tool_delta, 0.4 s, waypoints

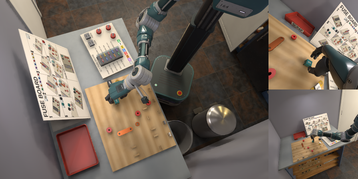R -4 982 268, -5 100 -2, -93 -5 -35, 35, tips 15 22 124, 23 72 126, 6 72 125, -10 40 66, -21 39 59. Base. Camera 1045, 8 95 31, 100 -8 0

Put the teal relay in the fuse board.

R501501524500500499501t500500500i500500500m500500500l500500500 B500500500
